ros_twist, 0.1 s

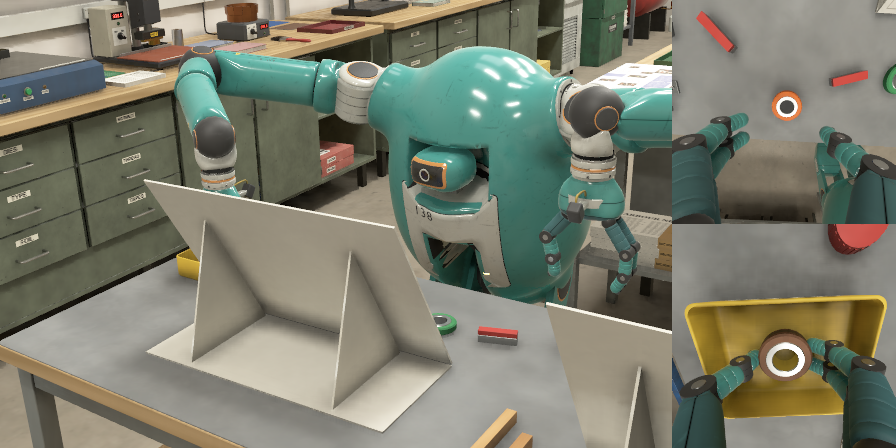R 429 -299 21, 1 1 -100, 0 100 1, 46, tips 0 -32 145, 12 32 146, -12 31 146. L 370 347 114, 0 0 -100, 0 -100 0, 78, tips 0 48 145, 12 -47 147, -12 -47 147. Base. Camera 1498 726 637, -76 -55 -35, -57 82 -5

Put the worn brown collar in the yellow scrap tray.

right_twist: {linear: {x: 0.000, y: 0.000, z: 0.000}, angular: {x: 0.00, y: 0.00, z: 0.00}}
right_gripper: {position: 0.032}
right_thumb: {thumb_x: 0.000, thumb_y: -0.160, thumb_z: 0.050}
right_index: {index_x: 0.000, index_y: 0.140, index_z: 0.040}
right_middle: {middle_x: 0.000, middle_y: 0.130, middle_z: 0.040}
left_twist: {linear: {x: 0.008, y: -0.011, z: -0.101}, angular: {x: 0.00, y: 0.00, z: 0.00}}
left_gripper: {position: 0.078}
left_thumb: {thumb_x: 0.000, thumb_y: 0.000, thumb_z: 0.000}
left_index: {index_x: 0.000, index_y: 0.000, index_z: 0.000}
left_middle: {middle_x: 0.000, middle_y: 0.000, middle_z: 0.000}
cmd_vel: {linear: {x: 0.000, y: 0.000}, angular: {z: 0.00}}
